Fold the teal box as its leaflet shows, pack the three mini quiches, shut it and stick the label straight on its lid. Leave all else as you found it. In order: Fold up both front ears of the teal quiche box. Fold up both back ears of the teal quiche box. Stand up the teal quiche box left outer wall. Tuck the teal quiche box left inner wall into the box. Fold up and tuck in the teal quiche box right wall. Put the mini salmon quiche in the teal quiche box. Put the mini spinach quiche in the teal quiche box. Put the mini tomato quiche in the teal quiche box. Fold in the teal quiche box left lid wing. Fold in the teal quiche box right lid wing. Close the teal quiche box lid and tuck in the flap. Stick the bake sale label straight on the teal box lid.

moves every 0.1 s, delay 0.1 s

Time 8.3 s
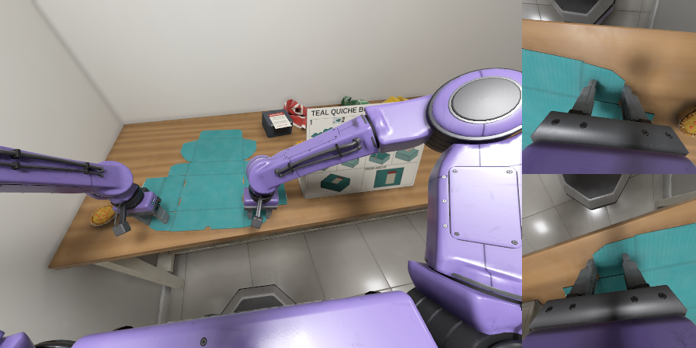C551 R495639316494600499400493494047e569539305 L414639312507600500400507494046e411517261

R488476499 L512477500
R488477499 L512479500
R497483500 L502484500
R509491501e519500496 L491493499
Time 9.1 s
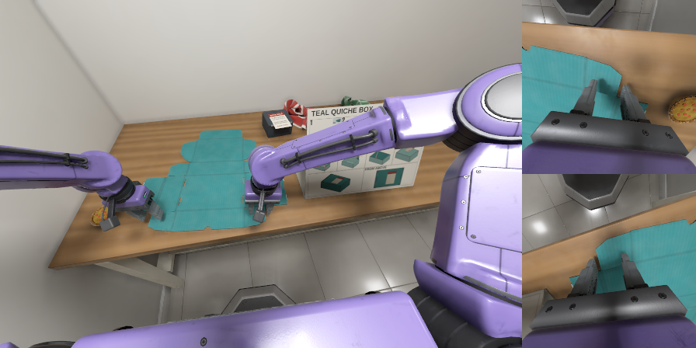C551 R497632317492600499401492494044e574537303 L412632311508600500400508494044e410515255

R492520500500500502500 L506520501500500498500
R486510499e488507507 L513510501
R486497499 L515497500
R488486499 L513486500
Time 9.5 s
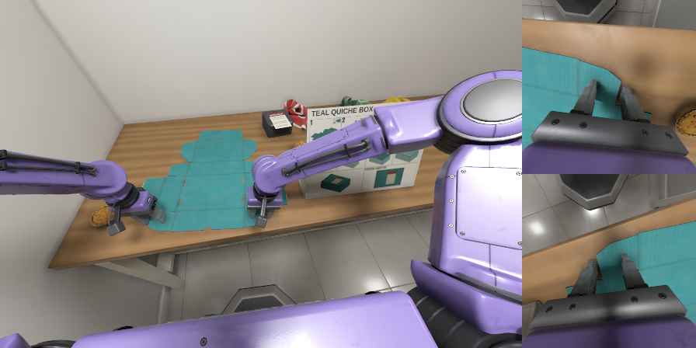C551 R496639316490599499401490494044e572539305 L413639311510600500401510494043e408518260

R487476499500500502500 L515477500501500499500
R481470499500500503500 L520472501501500497500
R474469498500500505500 L526471501
R469472498500500505487e490494498 L531473502500500495487
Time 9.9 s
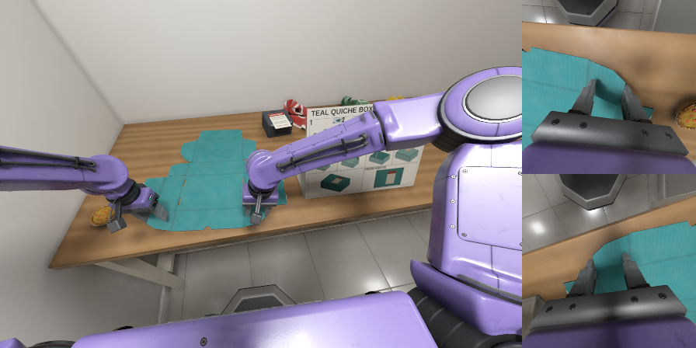C551 R493633317491600499401491494047e571537304 L415633312509600501401509494047e411515257

R466478498e486497501 L533479502
R468482499500500503474 L531482503500500496474
R469489498500500503500 L531489502500500496500
R468497498500500505500 L533497501501500495500
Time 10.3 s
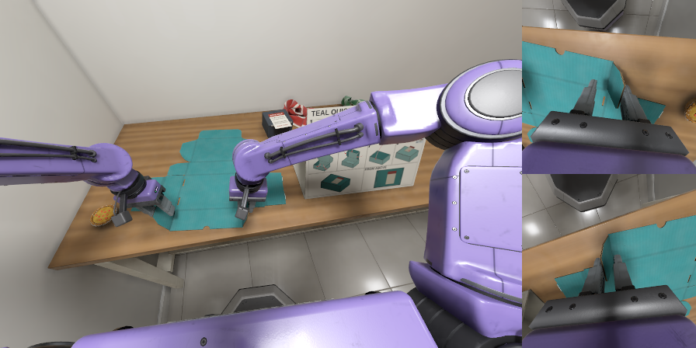C551 R484626316487599499401487494019e567536303 L425626312513599501401513494044e414512252

R465507497500500509500 L535507501501500491500
R462516498499500513500e486517512 L537517502501500488500
R465525499499500515500e492523515 L535525502500500485500
R471530498499500516500 L529530502501500484500
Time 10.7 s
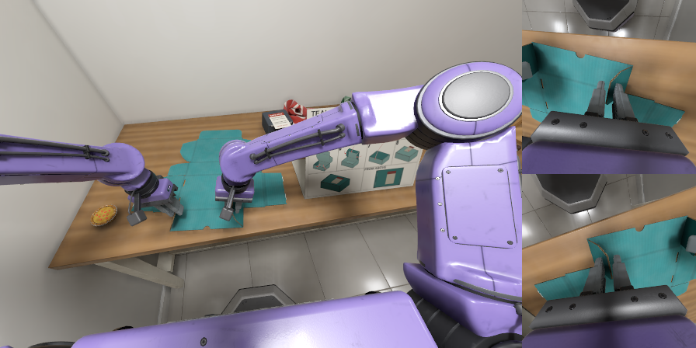C551 R474627315480598499402480495019e560537305 L435627313520598501402520494018e413513254

R480529499499500514500 L520528501501500486500
R488524499500500511500 L512523500501500489500
R494515499 L506515500
R499506499500500503500 L502506500
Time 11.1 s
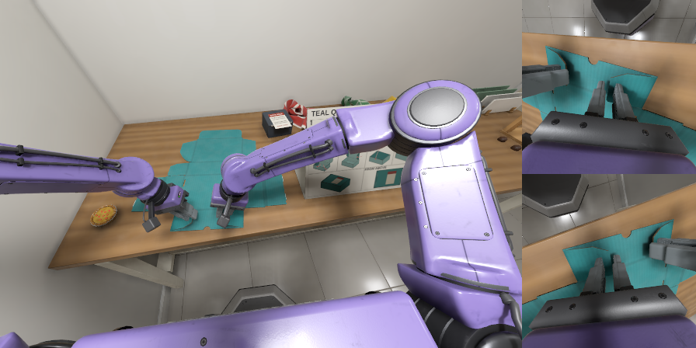C551 R466635315465594498406465495019e559544309 L443635313534594502406534495018e405520261

R506490500500500496500 L496490500500500504500
R513477500500500489500 L489477499499500511500
R524468501500500484500e503478487 L477468499499500516500
R534466501501500482506e507476485 L467466497499500519506
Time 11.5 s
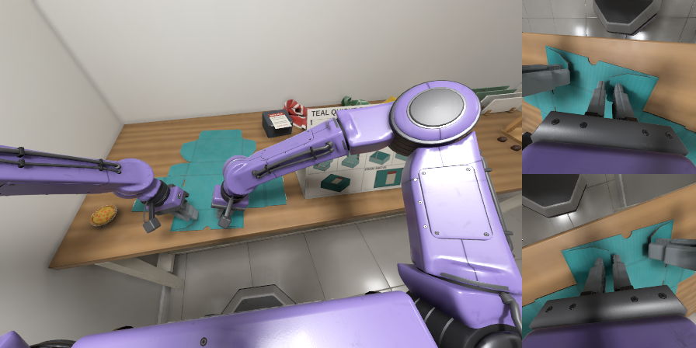C551 R467634315467594498406467495019e560543308 L442634313533594502406533495018e406519260

R540475501501500482500e509480487 L460475496499500519500
R541486502501500483500e508483488 L459486498499500517500e523488487
R531494502500499487500 L468495499499500512500
hold
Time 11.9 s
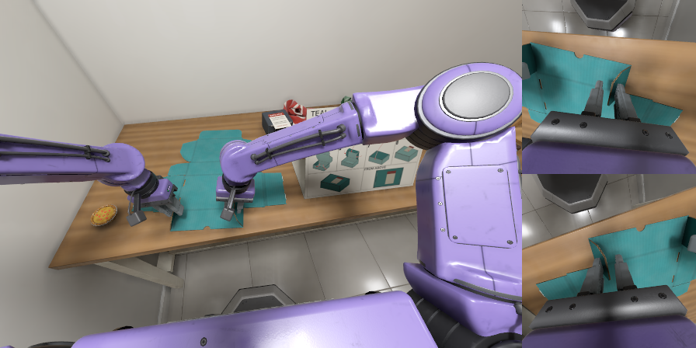C551 R477626316484599500401484495025e561536305 L431626313514599501401515495024e415512253

R508499501500500496500
hold
hold
hold
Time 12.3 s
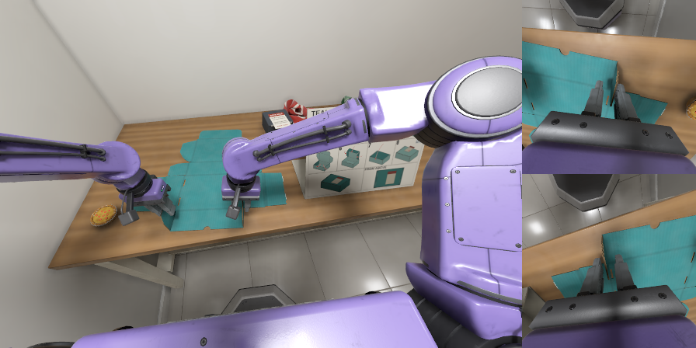C551 R482625316491600500401491494025e562535303 L427625312509600501401509495024e417511252

hold
hold
R502512501515500496506 L497512501512499506506
R503522501527501492500e458472475 L494522502522499511500
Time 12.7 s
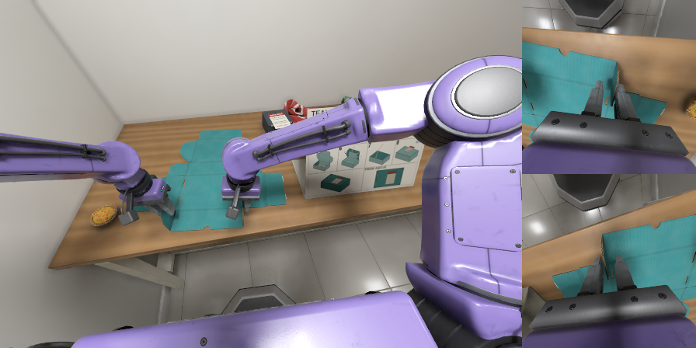C551 R482625316491600500401491495025e562535303 L427625312509600501401509495024e417511252

R503522500528501492500 L494522501523499511500
R502513500519501495470 L496513499516500507470
hold
hold
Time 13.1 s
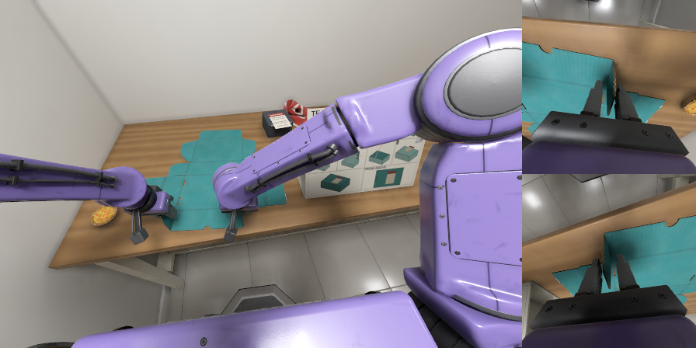C551 R483631316498597525400500494014e551528297 L425631313499598521400500495010e426510253

R501502501
R500502502498500500500 L499501502498500500500
R500499506486500499500 L499499506486500499500
R500496511473500498500e523535532 L499496511473500498500
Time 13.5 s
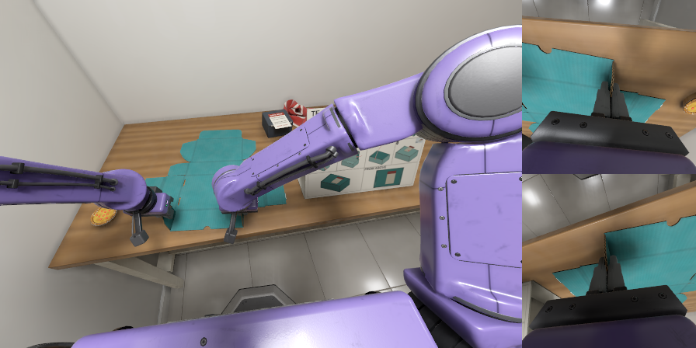C551 R483631316498597525400500495007e550527296 L425631313498598521400499495006e426509252

R500495515461500498500e523550541 L499494515461500498500
R500495519454500498500e514557541 L499494518455500497500
R500497520451500498500e499560536 L499496519453500497500
R499499520450500498500e484562530 L499499520453500497500
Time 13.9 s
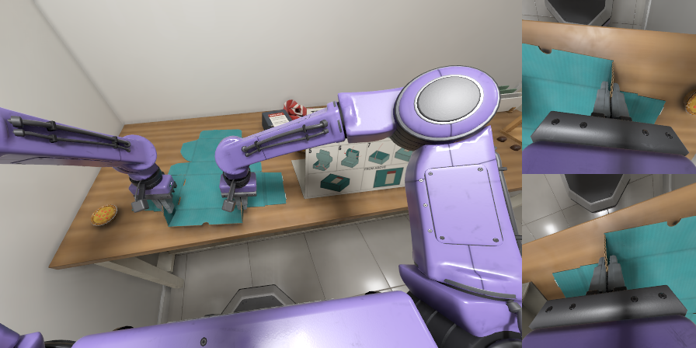C551 R482629321501599489400501495007e556538306 L425629317500599483400500495007e422515264

R499502519451500498500e471566525 L499502520453500497500
R499505518452500498500 L499504520455500498500
R499506516459500498500 L499506517461501498500
R499507512466500499500 L499507513468501498500
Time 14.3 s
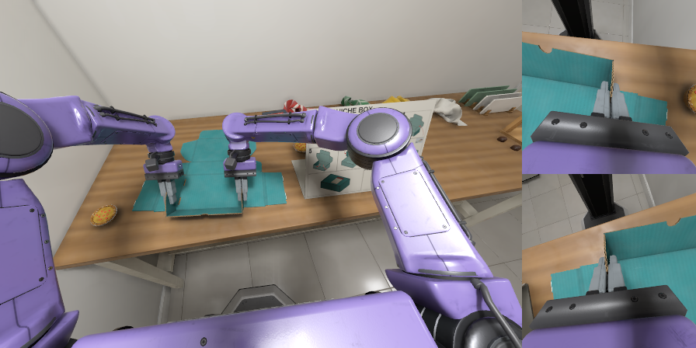C551 R482628326503581441400500495007e550557314 L425628323504578437400500494007e423533287

R499507509472500499500 L499507510473501498500
R499507507476500499523 L499506508477501499523
R499506505 L499506506484501499500
R499505504
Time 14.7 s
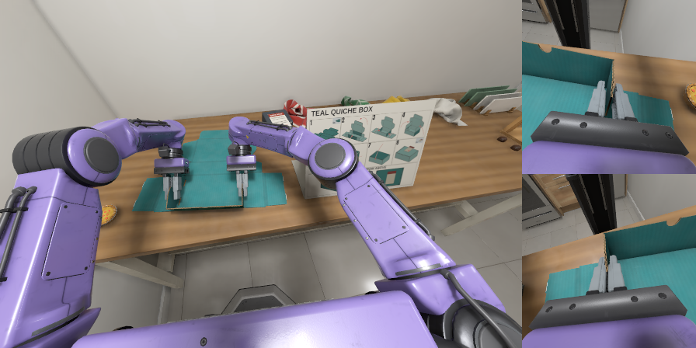C551 R482629329504558419400500495007e537574314 L425630326505555417400500494030e425554299

L499502502
hold
R500501501500500500500
R500499502500500500503 L500499501501500500503
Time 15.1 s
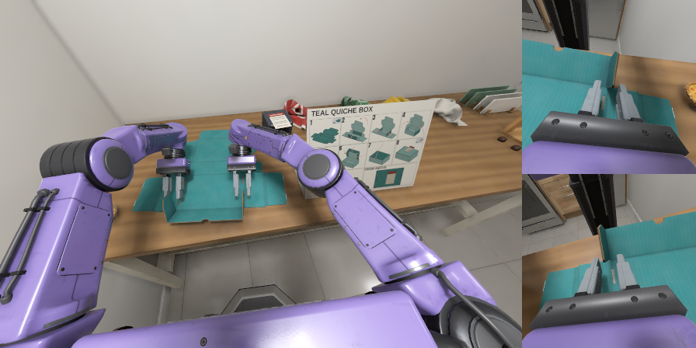C551 R482630330504555417400500495030e532580313 L424630327505551414400500495030e426561301

R499494509504500501500 L499494509505500500500
R499486519510500501500 L499487520511500500500
R499480531519501502500 L497481533521499500500
R501477542528501504504 L495479542529499500504
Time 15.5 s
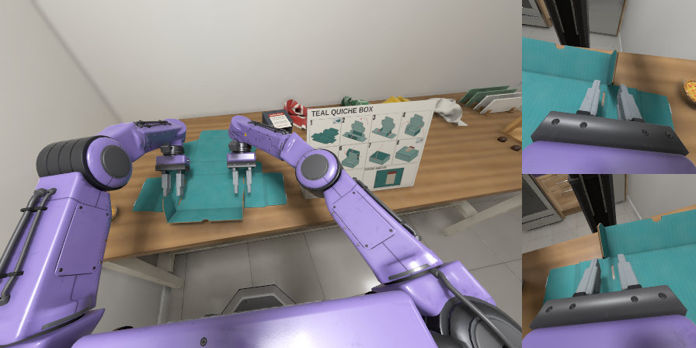C551 R482628333504559420400500495033e531579312 L424629330505556418400501495033e426560300

R508480553534502505500 L487481551536498499500
R515485560538501506503 L479485557539499499503
R524494565540501506500e539457505 L469493561541499499500
R528503565540501505500 L464501561541499499500
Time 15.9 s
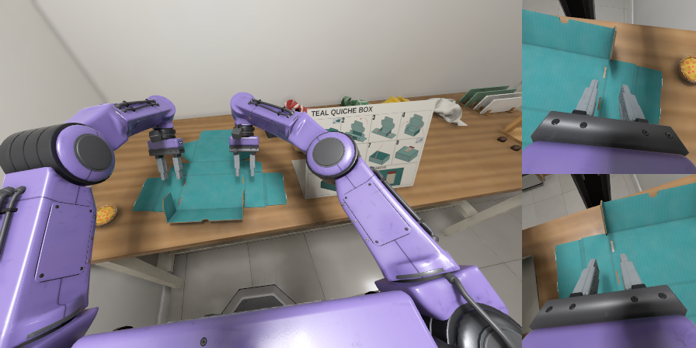C551 R484623348499583444400496496040e534568313 L420623345507582443400504493040e424552298

R529515560540502505500 L464513555541498500500
R525524551539501505504 L468523547540498500504
R517531536533501505500 L477531534535499500500
R509533522526500504500 L486533521527500500500
